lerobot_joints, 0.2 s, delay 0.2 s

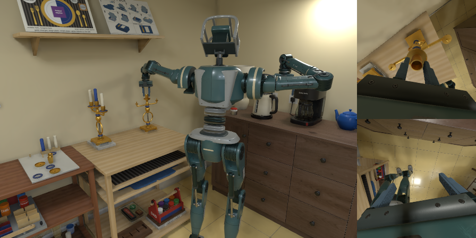R joints 114 84 -88 129 -71 108 -131, 299 -335 409, 0 0 -100, 0 -100 0, 110. L joints -31 107 2 47 -59 80 -18, 327 734 312, 0 0 -100, 40 -92 0, 35. Torso joints 480. Base. Camera -1353 -444 696, 85 44 -28, 46 -89 -2
{"right_j1.pos": 114.4, "right_j2.pos": 83.9, "right_j3.pos": -88.2, "right_j4.pos": 129.3, "right_j5.pos": -70.7, "right_j6.pos": 108.0, "right_j7.pos": -131.5, "right_grip.pos": 100, "left_j1.pos": -30.6, "left_j2.pos": 106.9, "left_j3.pos": 2.1, "left_j4.pos": 46.7, "left_j5.pos": -58.6, "left_j6.pos": 79.7, "left_j7.pos": -17.9, "left_grip.pos": 32, "t1.pos": 479.7, "forward.pos": 0.0, "left.pos": 0.0, "turn_left.pos": 0.0}

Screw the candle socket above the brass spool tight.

{"right_j1.pos": 114.5, "right_j2.pos": 83.9, "right_j3.pos": -88.2, "right_j4.pos": 129.3, "right_j5.pos": -70.6, "right_j6.pos": 108.0, "right_j7.pos": -131.4, "right_grip.pos": 100, "left_j1.pos": -31.2, "left_j2.pos": 106.3, "left_j3.pos": 4.2, "left_j4.pos": 46.4, "left_j5.pos": -60.1, "left_j6.pos": 80.4, "left_j7.pos": -39.9, "left_grip.pos": 16, "t1.pos": 479.7, "forward.pos": -0.1, "left.pos": 0.0, "turn_left.pos": 0.0}
